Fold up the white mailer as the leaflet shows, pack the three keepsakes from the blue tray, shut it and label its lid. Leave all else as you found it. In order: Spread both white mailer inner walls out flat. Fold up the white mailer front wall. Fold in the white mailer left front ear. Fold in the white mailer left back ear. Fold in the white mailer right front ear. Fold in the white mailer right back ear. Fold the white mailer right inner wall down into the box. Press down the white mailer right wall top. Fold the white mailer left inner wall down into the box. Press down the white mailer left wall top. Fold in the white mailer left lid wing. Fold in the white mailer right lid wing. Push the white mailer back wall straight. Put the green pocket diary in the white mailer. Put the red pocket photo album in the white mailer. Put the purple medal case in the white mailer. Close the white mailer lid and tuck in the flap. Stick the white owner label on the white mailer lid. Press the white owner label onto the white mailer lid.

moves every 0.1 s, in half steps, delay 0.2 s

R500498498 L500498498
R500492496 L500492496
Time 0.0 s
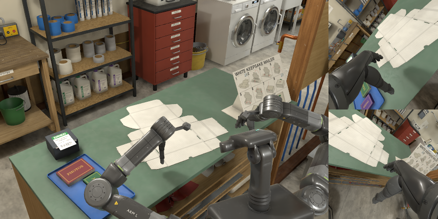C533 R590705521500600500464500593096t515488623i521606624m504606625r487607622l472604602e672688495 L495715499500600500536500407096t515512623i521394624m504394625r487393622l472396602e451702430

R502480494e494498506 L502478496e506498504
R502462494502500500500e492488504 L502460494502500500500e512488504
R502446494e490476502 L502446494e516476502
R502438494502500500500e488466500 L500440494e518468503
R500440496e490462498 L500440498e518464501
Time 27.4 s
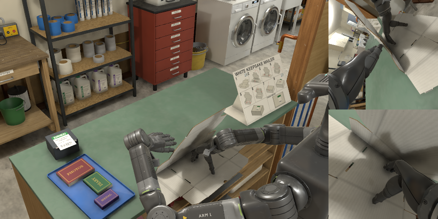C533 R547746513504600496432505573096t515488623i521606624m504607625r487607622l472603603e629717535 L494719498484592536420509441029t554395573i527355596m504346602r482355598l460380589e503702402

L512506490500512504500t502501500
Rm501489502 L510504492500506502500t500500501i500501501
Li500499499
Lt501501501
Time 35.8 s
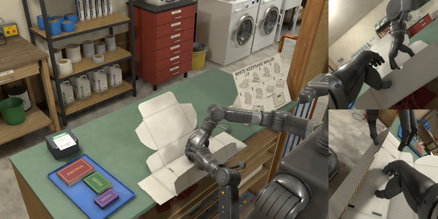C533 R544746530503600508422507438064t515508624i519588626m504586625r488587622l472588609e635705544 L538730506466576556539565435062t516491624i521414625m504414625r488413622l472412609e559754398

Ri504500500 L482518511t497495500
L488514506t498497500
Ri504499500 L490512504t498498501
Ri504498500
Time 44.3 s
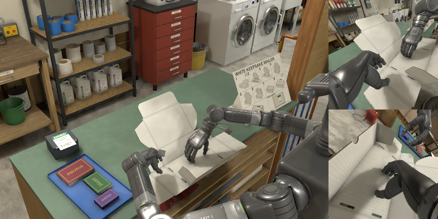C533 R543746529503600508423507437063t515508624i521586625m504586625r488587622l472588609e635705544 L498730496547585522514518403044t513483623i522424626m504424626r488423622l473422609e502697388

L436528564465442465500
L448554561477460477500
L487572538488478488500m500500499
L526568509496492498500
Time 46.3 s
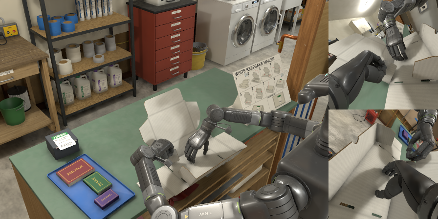C533 R543746529503600507423507437063t515508624i521586625m504586625r488587622l472588609e635705544 L509734517527588538458546422000t517449617i521441623m504439622r488438621l473434609e506709407

L509522528t499511504i500498501m500499501
L505514518t501493498i500506498m500503499
Ri499497501 L502506508t503477490i500513495m500507497
Lt503478490i500512496m500507498
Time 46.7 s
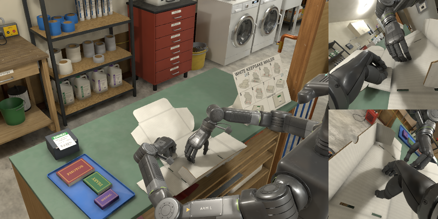C533 R543746529503600507423507437063t515508624i521586625m504586625r488587622l472588609e635705544 L511739525528588538457547423009t515462623i521440625m504438624r488441621l473438609e510711417

Lt501490496i499507498m500503500
L500498498t501500500i499503499m500499501
L498490492t499515505i500496502m500496503
L495482480t499518504i501493502m500493502r499495501l500497500e489488478
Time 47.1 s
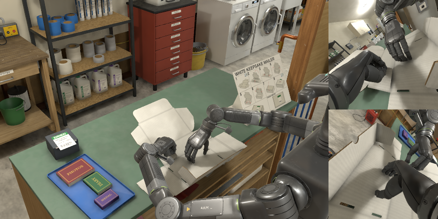C533 R544746529503600507423507437063t515508624i521586625m504586625r488587622l472588609e635705544 L511739526528588538457547423000t516451619i521444624m504444623r488441621l473438609e510712418

L487472460t499514503r499495501
L478470443498498500500t500507501r499495500l500497500
Ri500496500 L466474435492488496500t500506501i500495500m500495500r500492500l500494500
L454484437482478491500t500503501i499497500m500497501r500496500l500496500
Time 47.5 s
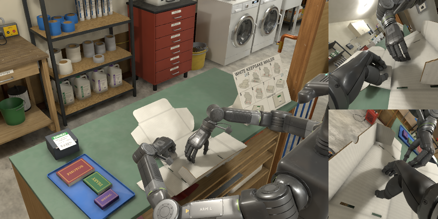C533 R544746529503600507423507437063t515508624i521587625m504586625r488587622l472588609e635705544 L510736521527588538457547423016t514468624i521437626m504438625r487437622l473436609e508710414

L441496448468466483500t500507500i499493499m500493500r500494500l500493500
Ri499496501 L439504462465462479500
L459504481474472483500i500496500
L482502493m500498500
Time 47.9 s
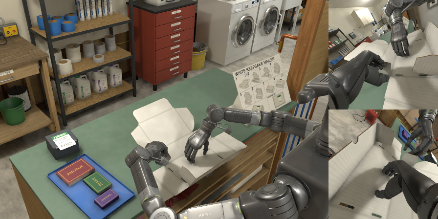C533 R543746529503600508423507437063t515508624i521586625m504586625r488587622l472588609e635705544 L500734509528591530473538412028t515475624i521431625m504432625r487430622l473429609e505706403

hold
hold
hold
Ri500497500
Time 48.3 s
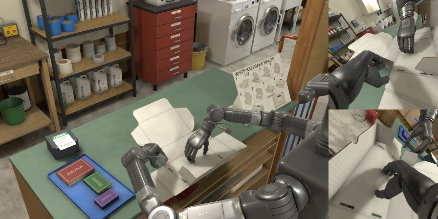C533 R543746529503600507423507437063t515508624i521586626m504586625r488587622l472588609e635705544 L496734507531592526483532407033t515477624i521429626m504429625r487428622l473427609e504704402

L502498500
L504498500498500500500
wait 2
R508518504 L502494500
R508504504i499497501 L500476494e494484490
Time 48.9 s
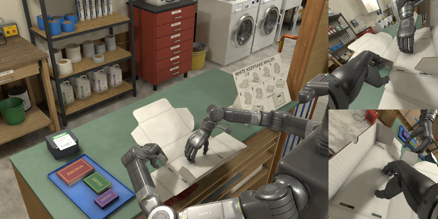C533 R543746529503600507423507437063t515508624i521586625m504586625r488587622l472588609e635705544 L496734507531592525483531407033t515477624i521429626m504429625r487428622l473427609e504704402

R512490506t500503500i499495500m500497500r500497500l500497500 L504454490500504504500
R533484521504504496500t500505500i500495500m500495500r500495500l500494500 L530442497494522514500
R555482536502508498500t500505500m500495500r500495500 L564446510485542528500
R573484548502510498500i500498500m500499500r500496500 L595464525481560537500
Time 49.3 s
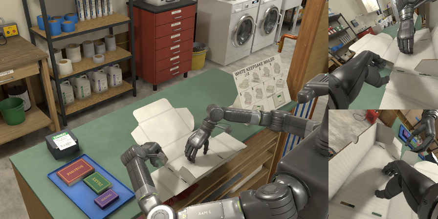C533 R544746529505600508423509437062t515508624i521585626m504586625r488586622l472587609e635705544 L496731506530592525482531407033t515477624i521429626m504429625r487428622l473427609e503701401

R573488548500508498500t500513499i500493500m500497500 L607488533477568543500
R547502531500506500500t500502500i500499500m500499500 L609504537477572543500e515460612
R522518513500502500500t500510499i500495500m500495500 L603508539477572545500
R504526500t500495500i500502500m500499500 L573514542477572545500
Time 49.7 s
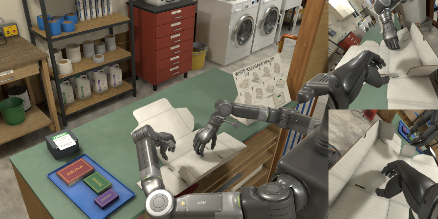C533 R555743537506599509420510442050t515516624i521579625m504581625r488581622l472582609e646704548 L510724509515599507447514416033t515477624i521429626m504429625r487428622l473427609e502694413

R500522498t500495500i500502500 L535524549479570545500
R500518498m500502500 L480536557481566541500
R502520500i500504500 L440542558485556538500
R502520500i500506500 L429538548489544530500
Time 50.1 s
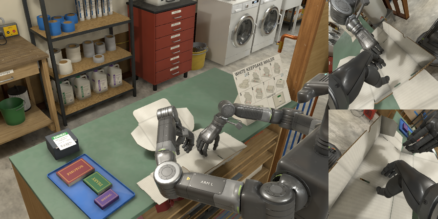C533 R558746539506599509419510442044t515519624i521576625m504578625r488581622l472582609e649705548 L523727515488599492417486446033t515477624i521429626m504429625r487428622l473427609e509686436

Ri500507501 L443526534493532522500
L467514517
Ri500509502m500502501 L486504506500506504500
L496500500
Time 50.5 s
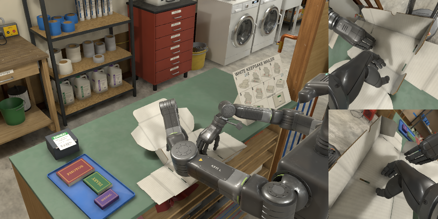C533 R558747539505600508419508442048t515514624i521575624m504579624r488581622l472582609e649706548 L512734526462592492410461481033t515477624i521429626m504429625r487428622l473427609e522682454

Ri500510502
Ri500511501m500502501
Ri500512501 Lt500506500i500495500m500494500r501495500l500494500
Ri500513501 Lt500512500i500489500m500489500r501489500l500491500
Ri500514501 Lt500516500i500485500m500485500r500486500l500484499
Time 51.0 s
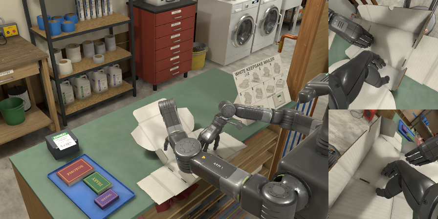C533 R558746539504600507419508442048t515514624i521576625m504580625r488581622l472582609e649706548 L511735527460591493410459484033t515477624i521429626m504429625r487428622l473427609e524682456

Lt500517500i500483500m500483500r500483500l500486499
Ri500515501 Lt501518500i500483500m500483500r500483500l500487497
Lt501518499i500486500m500483500r500486500l500488495
Ri500516500 Lt500517497i500484496m500483498r500483497l500488494
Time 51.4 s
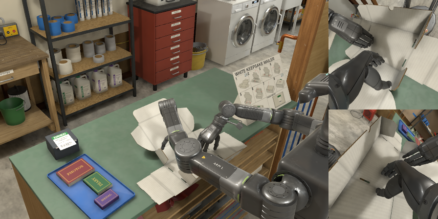C533 R558746539504600507419508442049t515514624i521576625m504580625r488581622l472582609e649706548 L511735527460591493410459484071t514496624i521410626m504410625r487409622l473408608e524682456

Ri500517500m499501500 Lt500516494i500484493m500483494r500482494l500487492
Lt500515492i500484491m500486493r500481491l499485489
Ri500518500m499500500 Lt501517489i500480486m500483488r500484489l498484487
Lt499515489i500483487m500489491r500485488l497484485
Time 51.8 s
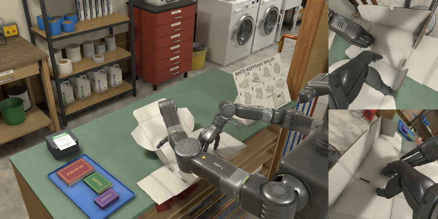C533 R558746539504600507419508442050t515514624i521577625m504581625r488581622l472582609e649706548 L511735527460591493410459484096t515518620i521391623m504388622r487387618l473394601e524682456

Lt500510491i500488489m500489491l497489489
Ri500519499 Ll498494493
Rm500499500
Ri500520499m501499500 L498502498500500496500t500501499
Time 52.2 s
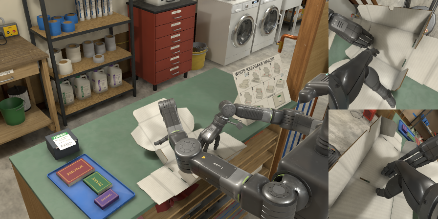C533 R558746539504600507419508442050t515514624i521577625m503581625r488581622l472582609e649706548 L511735527460591493410459483096t515535608i521371609m504372610r487370605l470376585e524682456

Ri500519500 L500508498502500488500i500500499
L502518498504500484500
L500524498502500488500
L498528498
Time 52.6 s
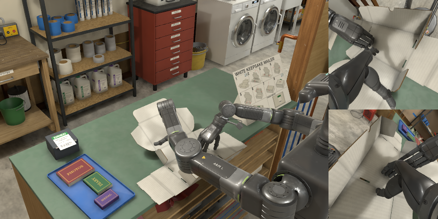C533 R558746539504600508419508442051t515514624i521580625m504581625r488581622l472582609e649706548 L511735527463593493409462483096t515536606i521370607m504370608r487369604l469375583e524682456

L498528498
L502520494
L510504486
L519494475500500502500e463504463
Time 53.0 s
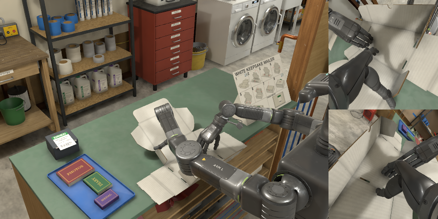C533 R558746539504600507419508442051t515514624i521580625m504580625r488581622l472582609e649706548 L511741527467594494407467483096t515537606i521370607m504370608r487369604l469375583e525685457

L523494469500500506500
Ri500517500 L523498467498500508500
L523502467498500508500
L523506469498498506500t502499501
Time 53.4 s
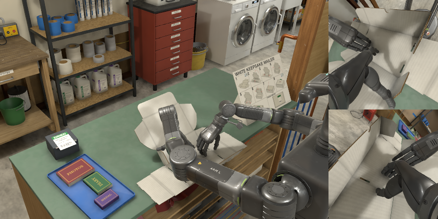C533 R558746539504600507419508442051t515514624i521580625m504580625r488581622l472582609e649706548 L515740523464593494408464484096t514537606i521370607m504370608r487369604l469375583e519686451

L523508469500496504500
Ri500517499 L523510471500492502500
L523512471500492500500
L523514473500492498500
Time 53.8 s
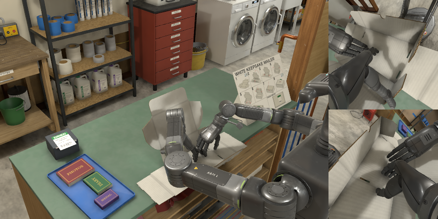C533 R558746539504600507419508442051t515514624i521580626m504580625r488581622l472582609e650706548 L519740518460591493410459483096t515537606i521370607m504370608r487369604l469375583e515687445

L523518475500492498500
L517518478
L508514486498496502500t500499501
L500514490t500499501m502497500
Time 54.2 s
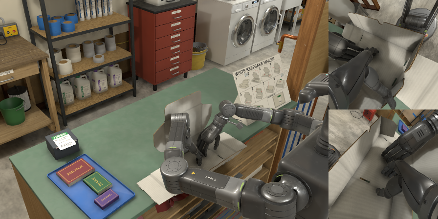C533 R558746539504600507419508442051t515514624i521580626m504580625r488581622l472582609e649706548 L524742513460591491412459478096t516537606i521370607m503371608r487369604l469375583e512689440

Lt500499501m503497500
Lm504497500
Lt500499501
Lm504497501
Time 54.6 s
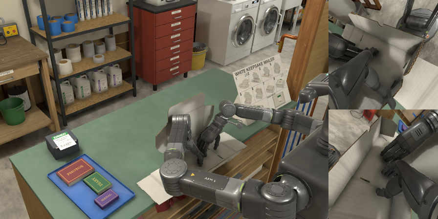C533 R558746539504600507419508442051t515514624i521580626m504580625r488581622l472582609e650706548 L525743512460591491412459477096t515536606i521370607m502371607r487369604l469375583e511690439

R498520496i501516499
R498508496
R500490496t500502500i500507500m500498500r500498500l500497500
R516454498498502506500t500505500i500498500m500495500r500495500l500495500e528480513
R536416501491504522500i500496500m500495500r500495500l500495500 Lt499499501
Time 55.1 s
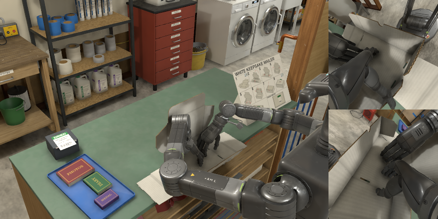C533 R558746539504600508419508442051t515514624i521580625m504580625r488581622l472582609e649706548 L525743512461591491412460476096t515536606i521370607m503369607r487369604l469375583e511690439

R568400494485508532500t500504500i500496500m500495500r500495500l500494500 Lm503500502
R595410479481508533500t500503500i500495500m500495500r500495500l500494500
R617444461479508529500t500503500i500495500m500495500r500495500l500495500 Lm502501503
R630474446479506525500t500503500i500495500m500495500r500495500l500495500 Lm502501502
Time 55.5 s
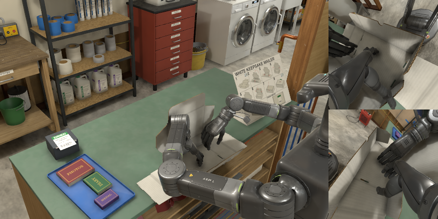C533 R563734539494600503417497444045t515519624i521583625m504575625r488575622l472576609e660703550 L524743512461592491412460476096t516537606i521370607m504368607r487369604l469375583e511690438

R634500432481504519500t500503500i500495500m500495500r500495500l500495500 Lm502501502
R628512424486504516500t500503500i500495500m500495500r500495500l500495500
R612532417490502510500t500504500i500495500m500495500r500495500l500495500 L498514494
R593552415t500504500i500494500m500495500r500495500l500495500
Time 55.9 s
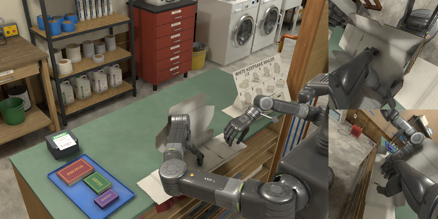C533 R586727529476597492417475449035t515522624i521577626m504568625r488569622l472569609e692700545 L525743512461592491411460476096t515537606i521370607m504369608r487369604l469375583e511690438

R554582440t500504500i500495500m500495500r500495500l501495500
R515600472t500504500i500494500m500495500r500495500l501495500e508514490
R486580508498500500500t499504500i500494500m500495500r500495500l500495500
R477542527t499504500i500494500m500495500r500495500l500495500
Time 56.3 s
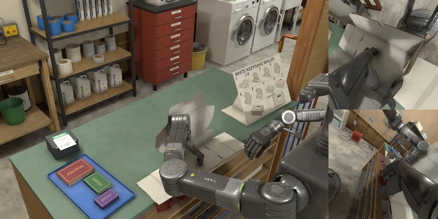C533 R604736515471595488418469451024t516526624i521569626m504562625r488562622l472563609e713689536 L525743512461592491412460476096t515536606i521370607m504369608r487369604l469375583e511690439

R483504550498500502500t500504500i500494500m500495500r500495500l500495500
R488486566498500502500t500504500i500494500m500495500r500494500l500495500
R474472579496500506500t500505500i500494500m500495500r500495500 Lm502501501
R450466581494500508500t500505500i500494500
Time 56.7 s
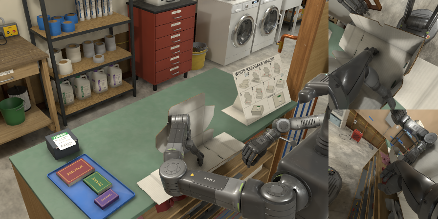C533 R602747518471595487418468452013t515531624i521562626m504556626r488556622l472557609e710695537 L525743512461592491411460476096t515536606i521370607m504369608r487369604l469375583e511690439

R422466570490498510500t500505500i500494500
R409470549490498510500t500505500i500494500 Lm502501502
R401478521492498510500t500505500
R406488497494498508500e417538518 Lt500498500
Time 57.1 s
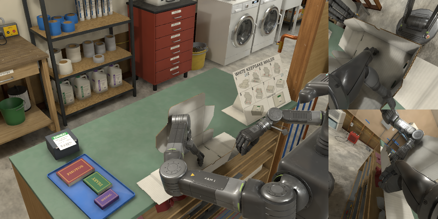C533 R594741533467593483420462453001t515537624i521555626m504551626r488551622l473553609e703701539 L525743512461592491412460476096t515536606i521370607m504370608r487369604l469375583e511690439

R417498480498488500500t501510496i499493497m500497498e413526519
R431504470506476490500t502519492i499488495m500495497 Lt499498501m501501502
R443506460512468484500t504528486i499483492m500493496
R455506451515466482500t503521491i499487495m500495498
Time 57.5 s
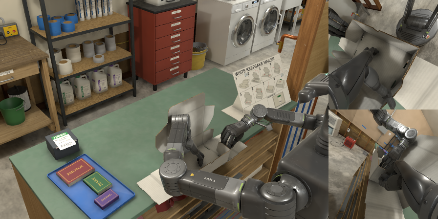C533 R576738535463590477424456452000t515541624i521551626m504550625r488551622l472553609e686710543 L525743512461592491412460476096t515536605i521370607m504370608r487369604l469375583e511690439

R468508445514468484500t502510496i500493497m500498499
R480510445514470486500t501501499i502497499m500501500 Lt500498502m501501503
R491510458512478490500t501499499i500498499m500501500
R497506468506488494500i500499499
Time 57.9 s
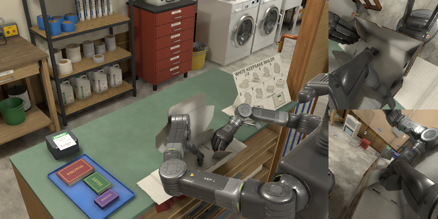C533 R568740527478595478432469433000t514544623i521551626m504549625r488551622l472553609e668711546 L525743512461592491411460476096t515537605i521370607m504369608r487369604l469375583e511690439

R500502484502496498500 Lt500498502
Ri500499500
R500496510498504502500m501499500
R501492526494512506500
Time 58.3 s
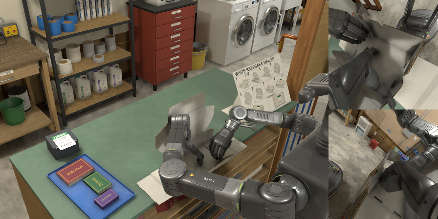C533 R567742521485597481438476425000t514541623i521551625m504550625r488551622l472553609e662710547 L525743512461592491411460476096t515537606i521370607m504369608r487369604l469375583e511690439

R511488546490524510500t500502500
R524488559486534516500
R538486557483538518500i500498499
R549488547485536518500e598494485
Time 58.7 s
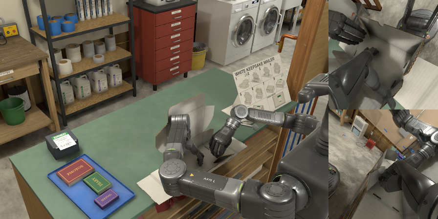C533 R567741525480596479434471431000t515541623i521551626m504549625r488551622l472553609e666711546 L525743512461592491411460476096t515537606i521370607m504369608r487369604l469375583e511690439

R551490532490528514500 Lm500502502
R545494519496520510500
R528496509
R512498502500504502500
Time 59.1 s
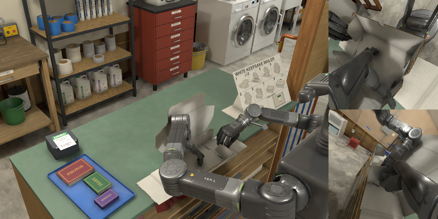C533 R574739534466591477425459449000t514541623i522551626m505549625r488551622l472553609e683710544 L525743512461592491411460476096t515537606i521370607m504369608r487369604l469375583e511690439

hold
hold
Rt501503499
hold
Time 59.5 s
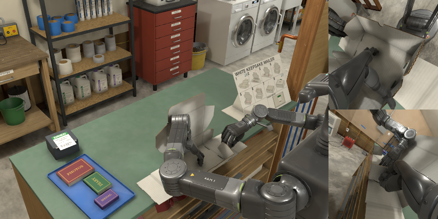C533 R579738536461590478423456454000t514541623i522551626m505549625r488551622l472553609e689709542 L525743512461592491411460477096t515537606i521370607m504370608r487369604l469375583e511690439

Ri499497499 Lt500497502m501501501
R496498498
hold
hold
Lm501501502
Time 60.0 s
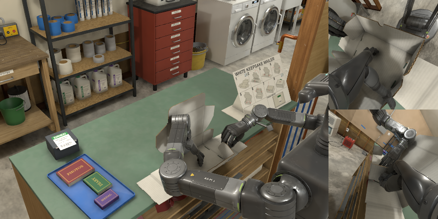C533 R578738536461590478423456454000t515542623i521551626m505549625r488551622l472553609e689709542 L525743512461592491411460477096t515536606i521370607m504370607r487369604l469375583e511690439

Lm502501503
hold
R508486512498506496500t500501500i500499500m500502500r500502500l500502500 Lt500498502
R525456539492518492500t500491501i501509501m499510501r499509501l498509501
R528442559484538486500t500480501i501518501m499518502r499520500l498519501
R510456558471564479500t500477501i500523500m500519500r500523500l499520500 Lt499498502
R487480550463580475500t500484500m500514499r501515499l501515499e522448511
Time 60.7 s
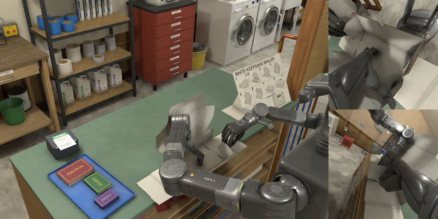C533 R580735539463590478420457459000t515540624i521553626m504553625r487554622l472556609e690707543 L525743512461592491411460476096t515536606i521370607m504369608r487369604l469375583e511690439

R475492541461582475500t500493500i499508499m500510499r501507499l502508499e508456512
R475492539463578477500e498466512 Lm501500502
R477494535463576479500r500501500
R477494537463576479500e476510507
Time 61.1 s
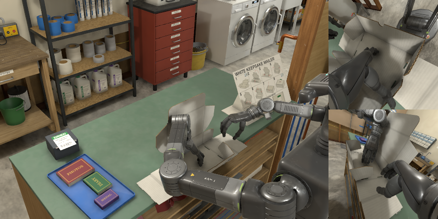C533 R580730549465590475406466507041t515518624i521575626m504573625r488575622l472577609e695698545 L525743512461592491411460476096t515536606i521370607m504370608r487369604l469375583e511690439

R471494543463574479500e456530509
R454494563467568481500 Lm501501502
R442506572474554483500
R438536552486530490500
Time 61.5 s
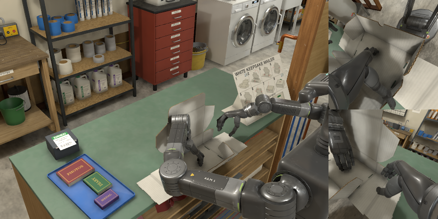C533 R576729556464588470419487557043t515518624i521576626m504576625r488576621l473578609e690698546 L525743512461592491411460476096t515536606i521370607m504369608r487369604l469375583e511690439

R453562517
R480562485502500500500
R509540470504494502500
R525520467510484504500
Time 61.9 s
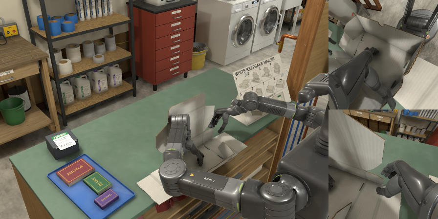C533 R566734566464587468435501576043t515518624i521576626m504576625r488576621l473578609e676704548 L525743512461592491411460476096t515536606i521370607m504369608r487369604l469375583e511690439

R529508467514468506500
R527504465516448510500
R523502465520434513500t500501500r500497500l500497500 Lt499498501
R511498464528422515500t501507499i500495499m500499500r500494500l500494500
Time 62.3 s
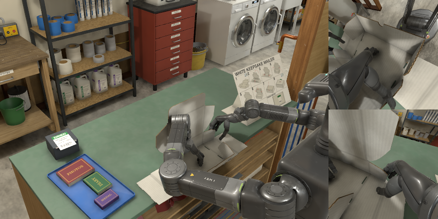C533 R569740561464588469428495569044t515518624i521577626m504576625r488576621l473578609e681705547 L525743512461592491411460476096t515536606i521370607m504369608r487369604l469375583e511690439

R499490464536416515500t501515497i500490498m500496499
R489486454543418525500t502525493i500485497m500493498
R480488443547426537500t503531489i500482496m500490498r500497500l500498500
R466492435543446541500t503525490i500485496m501491498r500496500l500496500
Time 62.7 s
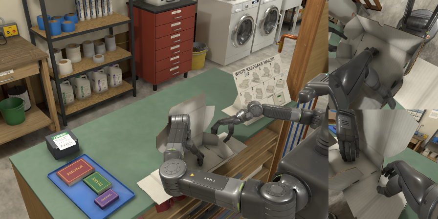C533 R572740555472591469406480526034t515525623i521573625m504575625r488571621l473573609e684705546 L525743512461592491411460476096t515536606i521370607m504370608r487369604l469375583e511690439

R448494434537466535500t502517493i500488497m501491499r500495500l500494500
R440494446525486525500t500505499i500493498r500494500l500494500 Lm500501501
R439496460516494514500t500498503i499495500m500498501r500494500l500494500
R447498476t499492505i500498501m499501502r500495500l500495500
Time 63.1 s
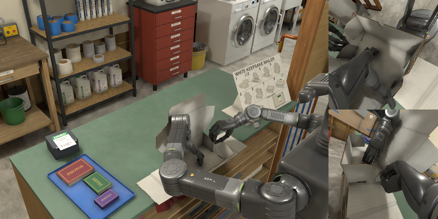C533 R565738545460590482411457482000t517551615i521559622m504562622r488567621l473569609e681711544 L525743512461592491411460476096t515536606i521370607m504370608r487369604l469375583e511690439

R454502485t498486506i500502502m499502502e460504503 Lm501501502
R468506491t499487505
R478508495t500501500i500497499m500498500
Rt502517493i499489496m501494498 Lt500498502
